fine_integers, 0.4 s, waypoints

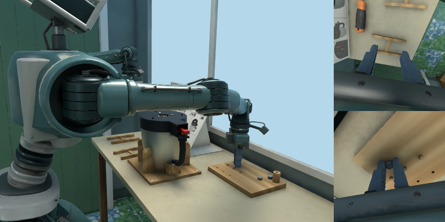R 604 -103 810, 0 -1 -100, -50 -87 1, 15. L 347 333 985, 0 1 -100, -100 1 0, 43. Base. Camera -63 -829 1207, 45 87 -21, 89 -46 1
60410,-10331,80960,30299,-8070,17,1484,34719,33280,98514,-22128,22241,116,4329,0,0,0

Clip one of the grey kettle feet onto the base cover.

55137,-5390,93190,30299,-8070,11,0,34717,33281,98513,-22129,22241,116,4329,-18,-10,0
